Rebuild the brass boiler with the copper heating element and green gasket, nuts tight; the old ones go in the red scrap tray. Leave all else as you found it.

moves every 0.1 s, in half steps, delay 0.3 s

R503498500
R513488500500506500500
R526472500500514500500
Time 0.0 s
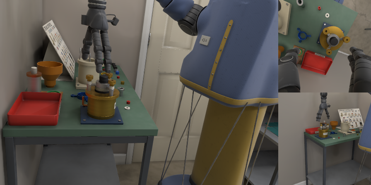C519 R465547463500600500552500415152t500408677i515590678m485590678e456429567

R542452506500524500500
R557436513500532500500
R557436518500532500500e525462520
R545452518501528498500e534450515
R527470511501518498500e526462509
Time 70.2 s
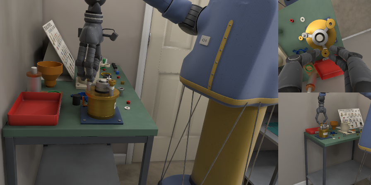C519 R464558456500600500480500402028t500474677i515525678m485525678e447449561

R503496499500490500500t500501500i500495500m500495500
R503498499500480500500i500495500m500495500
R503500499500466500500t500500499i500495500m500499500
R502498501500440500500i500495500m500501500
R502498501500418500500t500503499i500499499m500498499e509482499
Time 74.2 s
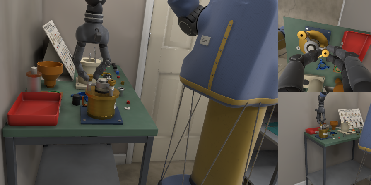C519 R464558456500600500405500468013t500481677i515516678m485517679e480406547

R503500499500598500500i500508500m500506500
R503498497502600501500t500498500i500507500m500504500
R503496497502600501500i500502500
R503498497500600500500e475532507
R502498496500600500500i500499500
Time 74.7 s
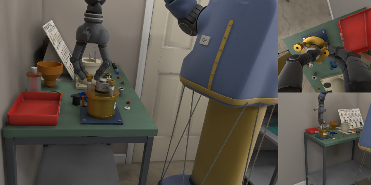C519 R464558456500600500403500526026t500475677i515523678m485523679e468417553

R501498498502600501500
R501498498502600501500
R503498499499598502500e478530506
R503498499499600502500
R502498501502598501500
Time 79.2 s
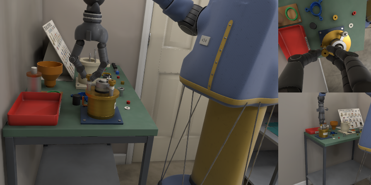C519 R463558456500600500600500507012t500480676i515514677m485515678e454435559

R505496498500402500500
R506496496499402502500
R505498498500402500500e519476491
R505496498500402500500
R507496499498402499500e521474491
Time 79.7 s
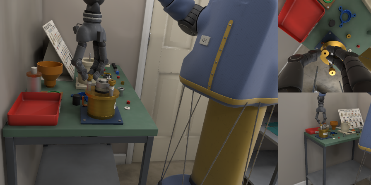C519 R463558456500600500555500583012t500480676i515514677m485515678e459428556

R507496499498402499500
R506496500500400500500
R506496500500398500500e522476488
R506496500500398500500
R506496500499398497500e527474487
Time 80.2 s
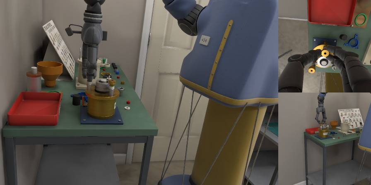C519 R464558455500600500467500594012t500480676i515515677m485515678e465420554

R506496502499398497500
R506498502500396500500
R506496502500396500500
R506496502500400500500e528478484
R504494502498430499500
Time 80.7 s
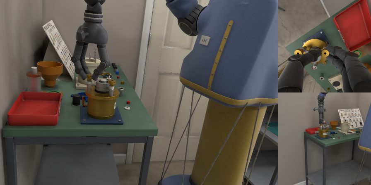C519 R464558456500600500404500527012t500481676i515515677m485515678e473412550

R504492502500468500500m500490496
R502492501
hold
Rt500508497i500494498
Rt500506498i500496499m500493497
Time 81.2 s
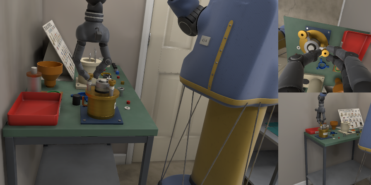C519 R464557456499600500406499466012t500481676i515515677m485516678e480406548

hold
R504486500
R504470502t500506498
R510462513500502500500
R521464528500504500500
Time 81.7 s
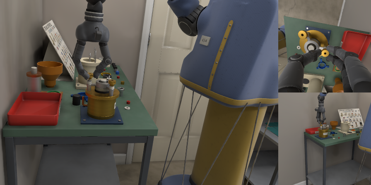C519 R464557456500600500406500467013t500480676i515515678m485516678e480406548

R538476550501504498500e485496559
R552490573501504498500t500508497i500495498m500491497e471506577
R558506586500504500500t500509497i500494498e456524586
R561516588500504500500t500510496m500490496e457530579
R562528586503504499500e446546573
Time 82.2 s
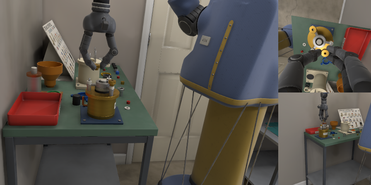C519 R470549464500600500405500469013t500480676i515515678m485515678e481402557

R559536583503504499500e448550563
R556548579503504499500e453552552
R556556575e445564544
R550568568500502500500
R540578560500504500500
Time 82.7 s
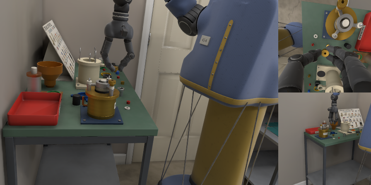C519 R485557487500600500404500472012t500481676i515515678m485515678e470411578

R535586547
R528594533503504499500e458564472
R518586518e451580478
R508566508e444600499
R503546503e450594512
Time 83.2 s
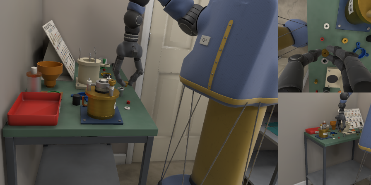C519 R496578504500600500403500475012t500481676i515515678m485515678e457426583

R504530502e466568510
R504514500e482538506
R505504498499500502500e493516506
Re496510505
R503500499
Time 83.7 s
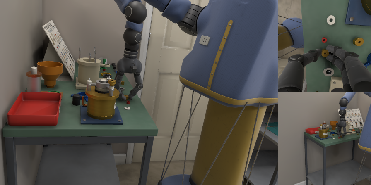C519 R497593506501600500403501476012t500480676i515514677m485515677e446447579

R503498499
R503498499
hold
hold
hold
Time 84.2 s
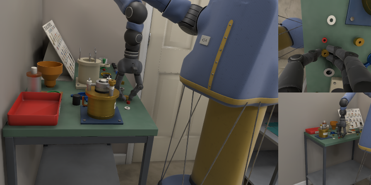C519 R497593506500600500403500476012t500480676i515514677m485515677e445449580

Rt500505498i500497499m500495498
Rt500499500i500499500m500499500
R503500499t500499500i500502500m500501500
Rt500498500i500503500m500503500
Rt500497500i500505500m500504500
Rt500495500i500508500m500508500
Rt500494500i500509500m500508500
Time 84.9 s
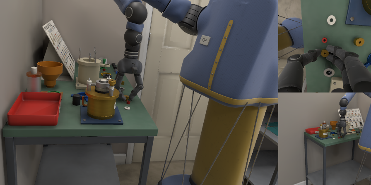C519 R497593506500600500403500476015t500478676i515515678m485516678e445449580

Rt500494501i500506501m500505501
R503488499t500497501
R503472499t500502501
R503456499500508500500t500504499i500497499m500497499
R503444499500524500500t500509497i500493498m500493498
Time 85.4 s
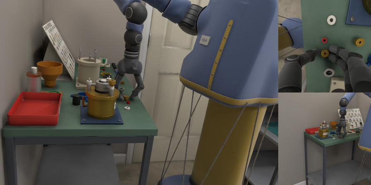C519 R497593506500600500403500476031t500471676i515524678m485524678e445449579

R502442496500546500500t500501500i500499500m500501500e519464527
R501446492502572501500i500502501m500503501e518466520
R499450487502588501500m500504501e515472515
R498452480500594500500e513476512
R497452475500598500500e511478509
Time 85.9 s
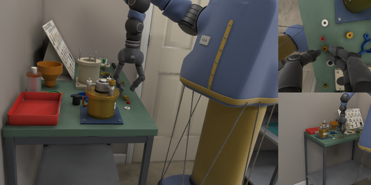C519 R497580505500600500400500502023t500476676i515522677m485522677e449441585

R496452472502600501500e510480502
R496454468502598501500e510482497
R496456464500596500500e511482494
R494458461500596500500e508486490
R494460456500598500500e506490485
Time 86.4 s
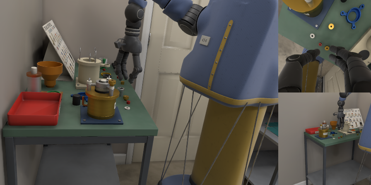C519 R496568499500600500439500580027t500475677i515524678m485525678e453434586

R493462454502598501500e505492478
R491464453501598503500e505494476
R492466451499598502500e504496476
R492470451500598500500e502500475
R491470449500600500500e500502470
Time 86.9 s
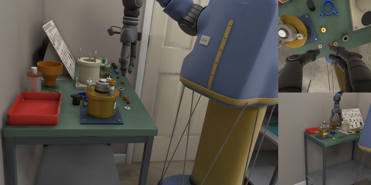C519 R493557488500600500526500597027t500475677i515524678m485525678e456429581

R492474447501600503500e497506464
R492474447501600503500e499506465
R492478447499602502500e498510467
R493480449499602502500e497512466
R492484451500602500500e495514465
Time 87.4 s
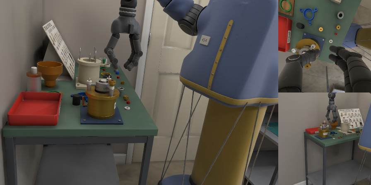C519 R490550474500600500593500537027t500475677i515524678m485525678e457428572

R493488454500602500500e495518465
R492492456499602502500e494520467
R493494458499602502500e492524467
R496498464499602502500e491526468
R497502466499600502500e490528472
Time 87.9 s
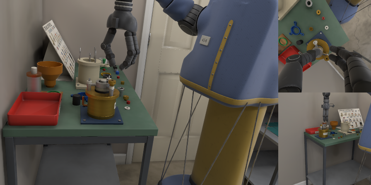C519 R487546461501600500584500446027t500475677i515524678m485525678e457430562

R496506472500598500500e488530476
R498510478500598500500e487532479
R501514481499598502500e486534481
R501522487499596502500e485538485
R501528492500586500500e487532488
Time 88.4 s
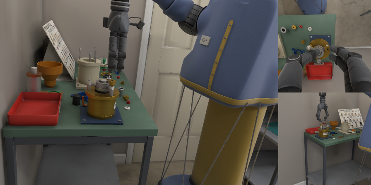C519 R485547452500600500505500400027t500475677i515524678m485525678e455436554

R503534497500550500500e497510492
R503534499e505494493
R504530502e502500496
R504520502
R503510499
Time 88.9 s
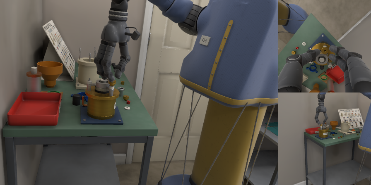C519 R484554450500600500441500419027t500475677i515524678m485525678e452442550

hold
hold
hold
R504496502500498500500t500505500i500495500m500495500
R504496502500496500500
R504498502500494500500t500505500i500495500m500495500
